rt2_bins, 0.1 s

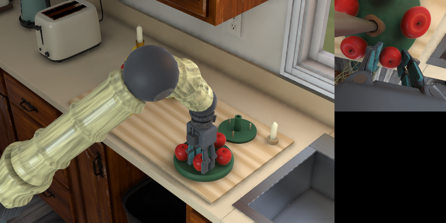R 641 -474 981, 0 0 -100, -25 -97 0, 48. Camera -479 -1105 2112, 67 45 -59, 55 -84 -2

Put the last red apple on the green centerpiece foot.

0 128 127 126 128 128 128 110
